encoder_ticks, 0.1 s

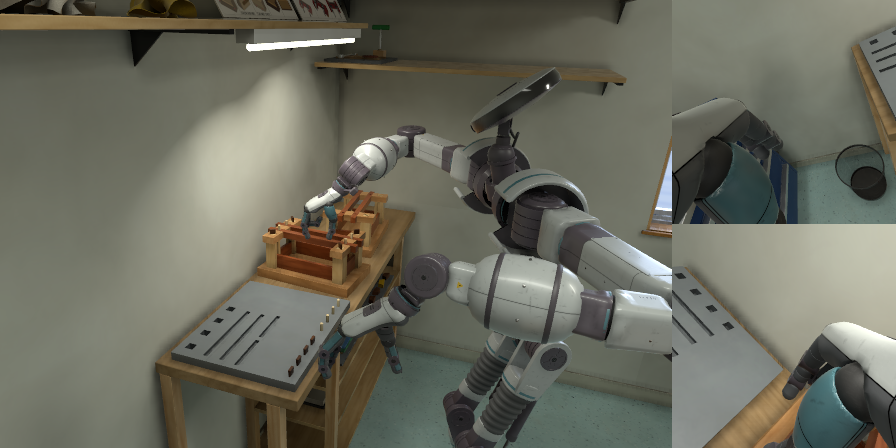R joints 108 72 -96 133 53 -70 70, 581 -269 235, 1 1 -100, 100 -2 1, 34, tips 21 20 154, 22 94 155, 8 54 93. L joints 105 104 -88 131 72 -58 32, 479 497 265, 0 0 -100, -100 0 0, 119, tips 22 14 152, 30 -130 154, 6 -130 154. Torso joints 528. Base. Camera 563 1358 920, -2 -93 -37, -100 2 2
3278,2872,952,3563,2651,1251,2842,34,21,20,154,22,94,155,8,54,93,3243,3235,1043,3539,2869,1385,2412,119,22,14,152,30,-130,154,6,-130,154,528,0,0,2048

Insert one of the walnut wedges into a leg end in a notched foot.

3279,2778,946,3553,2633,1201,2924,21,21,29,154,23,83,155,8,54,93,3242,3235,1041,3538,2869,1387,2411,119,22,14,152,30,-130,154,6,-130,154,529,0,0,2048
